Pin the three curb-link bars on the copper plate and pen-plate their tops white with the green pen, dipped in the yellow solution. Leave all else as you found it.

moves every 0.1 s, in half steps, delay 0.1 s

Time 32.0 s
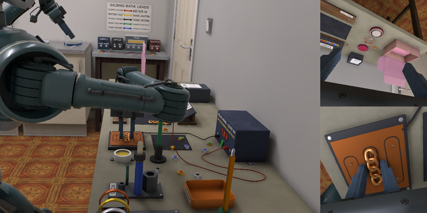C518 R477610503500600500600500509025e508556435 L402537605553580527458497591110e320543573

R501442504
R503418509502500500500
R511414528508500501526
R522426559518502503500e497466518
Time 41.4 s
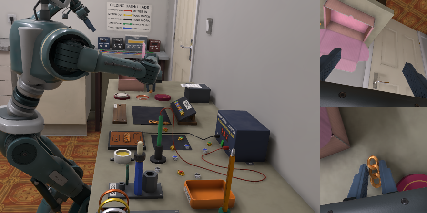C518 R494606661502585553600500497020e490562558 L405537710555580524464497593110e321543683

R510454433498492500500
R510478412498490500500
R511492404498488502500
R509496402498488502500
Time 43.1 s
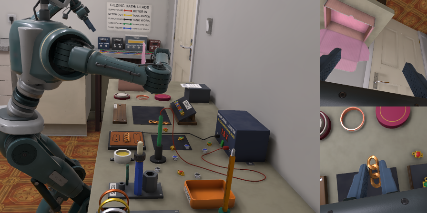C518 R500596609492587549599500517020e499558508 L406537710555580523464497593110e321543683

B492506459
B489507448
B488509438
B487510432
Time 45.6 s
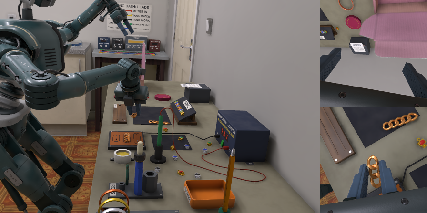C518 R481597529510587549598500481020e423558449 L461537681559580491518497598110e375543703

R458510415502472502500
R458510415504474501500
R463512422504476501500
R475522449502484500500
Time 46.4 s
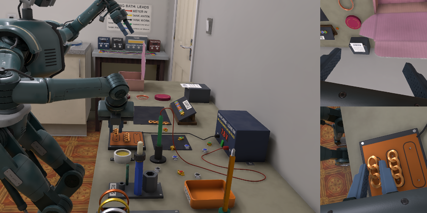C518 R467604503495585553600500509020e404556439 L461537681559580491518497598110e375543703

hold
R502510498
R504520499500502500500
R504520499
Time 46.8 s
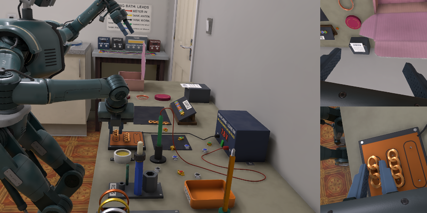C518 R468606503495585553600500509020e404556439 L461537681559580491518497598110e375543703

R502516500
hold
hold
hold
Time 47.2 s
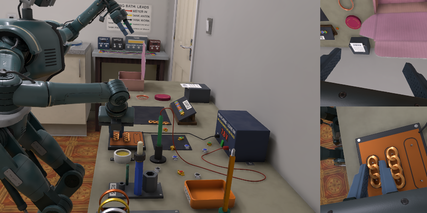C518 R468608503495585553600500508020e405557439 L461537681559580491518497598110e375543703

R500500500500500500510
R500500500500500500505
hold
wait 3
R500488500
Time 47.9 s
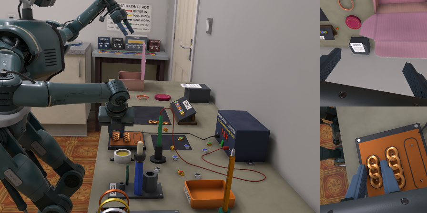C518 R468608503495585553600500508025e405557439 L461537681559580491518497598110e375543703

R500468500
R510458512495490493525
R530462536489474484500
R547476557484460477500e578502538
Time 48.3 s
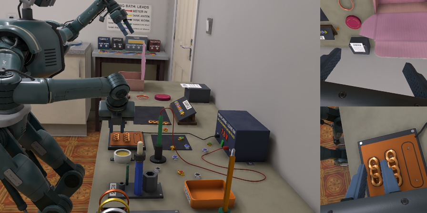C518 R469603504496586552599498511029e406556439 L461537681559580491518497598110e375543703

R553492566480452474500e587508550
R553500568480448474500e589508561
R555504569480446476500
R555504569480444478500
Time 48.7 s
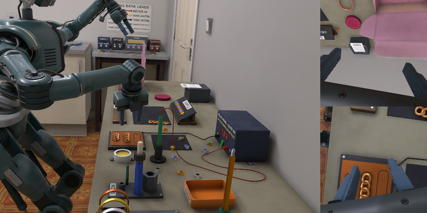C518 R480600518496592538588485545050e424557450 L461537681559580492518497598110e375543703

R555502569479444480500
R555502567479444482500
R555502567478444486500
R555504569478444488500
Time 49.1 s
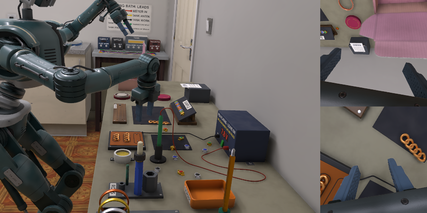C518 R492600533498598521558484580050e441556468 L461537681559580492518497598110e375543703

R555506569477444490500
R546508559481450493500
R535508545485462495500
R522508526490478498500
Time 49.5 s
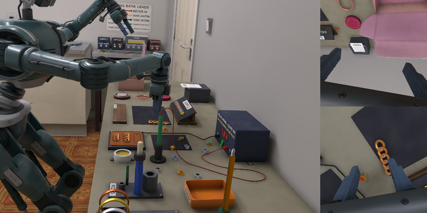C518 R503602547499600504519496598050e452553491 L461537681559580492518497598110e375543703

R510504510496490499500
hold
R500500500
hold
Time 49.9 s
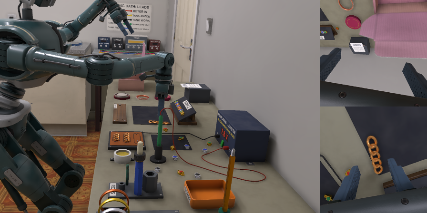C518 R506603550500600499509501600050e454552498 L461537681559580491518497598110e375543703

R497514504502500498483
R495536505
R495546505
R497542506
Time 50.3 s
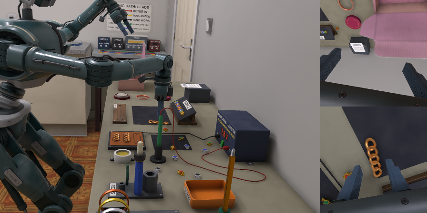C518 R506606551500600500509500600038e454554497 L461537681559580491518497598110e375543703

R499530504
hold
hold
R500500500500502500481
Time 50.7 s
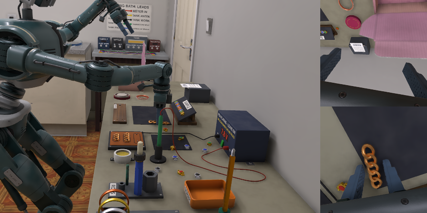C518 R506613552500600500509500600033e453557498 L461537681559580491518497598110e375543703

hold
R500500498500500500500
hold
R500500500
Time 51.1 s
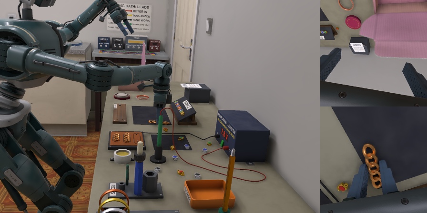C518 R506613552500600500509500600021e453557498 L461537681559580491518497598110e375543703

hold
R500500500500500500493
R500500500500500500504
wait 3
R500474500
R499448496500504500500
R489442470500524500500
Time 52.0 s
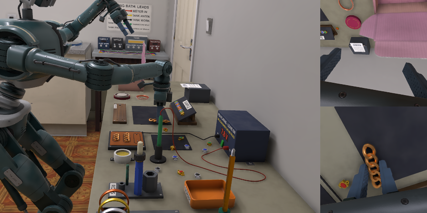C518 R506609552500600500510500600021e453556497 L461537681559580491518497598110e375543703

R476452441500548500500
R469472421502564500500
R466490415502570500500
R465500412500570502500
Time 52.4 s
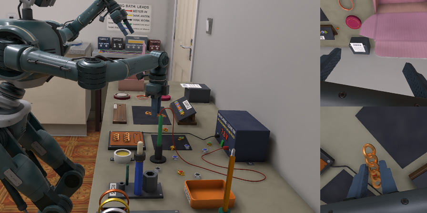C518 R500601538501600501546499589021e451552485 L461537681559580491518497598110e375543703

R465500412500570502500
R466500415500572500500
R466502415500572500500
R467504413500572500500
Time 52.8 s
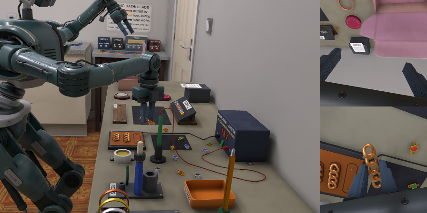C518 R493601519501600500585499552021e441553467 L461537681559580491518497598110e375543703

R468506417500568500500
R476518441500548502500
R485528469500526502500
R494522489500512500500
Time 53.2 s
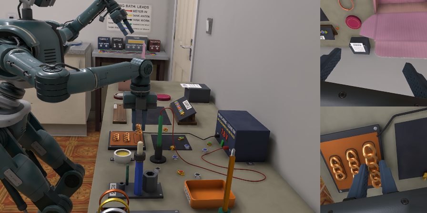C518 R486604504500600500599500512021e431554455 L461537681559580491518497598110e375543703

hold
hold
hold
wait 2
R500510500
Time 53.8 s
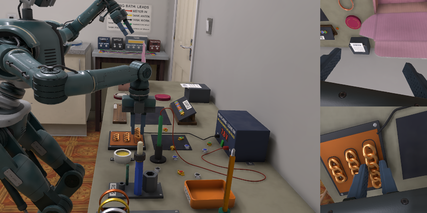C518 R486605503501600500600499509021e429555454 L461537681559580491518497598110e375543703

R502520500500498500500
R500522500
R500516500
hold
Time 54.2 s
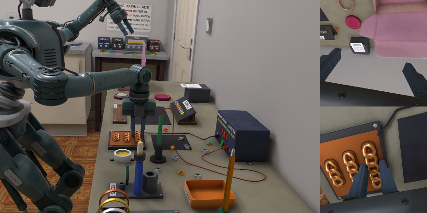C518 R486609503500600500599500510021e429556454 L461537681559580491518497598110e375543703

hold
hold
R500500500500500500510
R500500500500500500504
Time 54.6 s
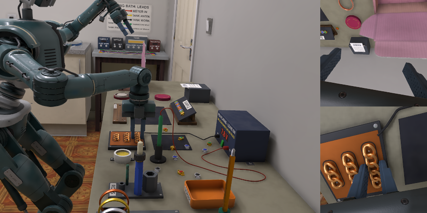C518 R486610503501600500599499510021e429557454 L461537681559580491518497598110e375543703

hold
hold
R500488500
R500466500
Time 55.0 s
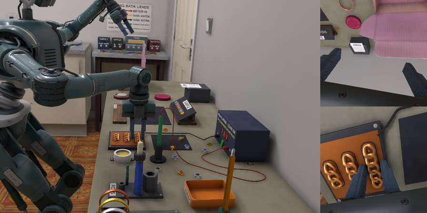C518 R486610503500600500599500510025e429557454 L461537681559580491518497598110e375543703

R502436500
R502412500
R502396498500498500500
R503390494500494500500
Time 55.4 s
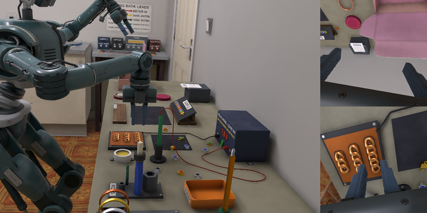C518 R486594503501600500599499510025e430552454 L461537681559580491518497598110e375543703

R509398481500478502500e507452505 Le500500502
R519414461498454502500e498442500
R526436446498438502509e492448497
R529460438500430502500
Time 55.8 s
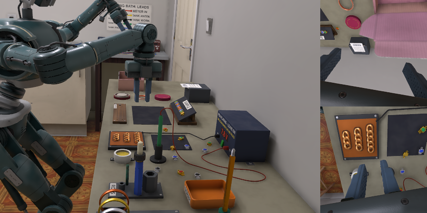C518 R489573497501600500594499534025e431541455 L461537681559580491518497598110e375543703

R530480436500426502500
R530492436500426500500
R530496436500426500500
R529496438498426502500
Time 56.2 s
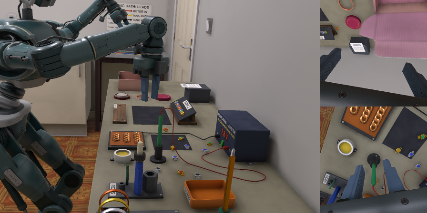C518 R495569483500600501562499578034e430538454 L461537681559580491518497598110e375543703

R526498446498436502500
R520498459500450500500
R513498474500468500500
R506500491498486500500
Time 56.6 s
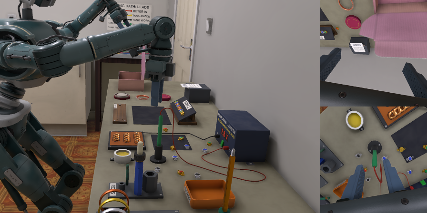C518 R500568472500600501524499597034e431537455 L461537681559580491518497598110e375543703

hold
hold
hold
R511518498502500500500
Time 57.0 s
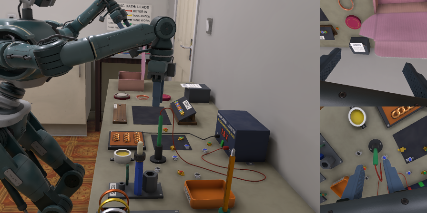C518 R501568472500600500520500598034e432537456 L461537681559580491518497598110e375543703

R519538497504500501500
R518552499504500501500
R512554500
R504548499
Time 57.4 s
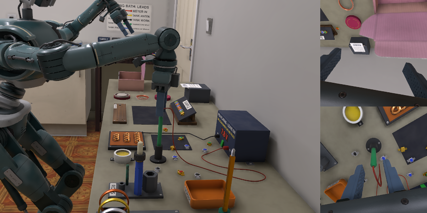C518 R504577472499600502520498598034e433539456 L461537681559580491518497598110e375543703

R500540500
R500522500
R500508500
R500500500
